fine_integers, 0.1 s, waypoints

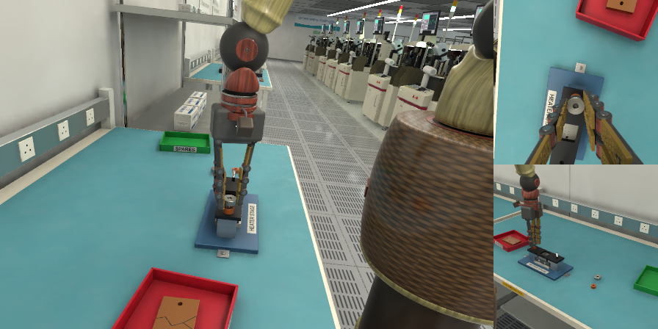R 452 247 953, 0 0 -100, 81 58 0, 26. Camera 228 767 1257, 33 -86 -38, -91 -39 11
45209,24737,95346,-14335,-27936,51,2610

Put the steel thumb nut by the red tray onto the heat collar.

45019,24664,95346,-25020,-19029,-6,1705
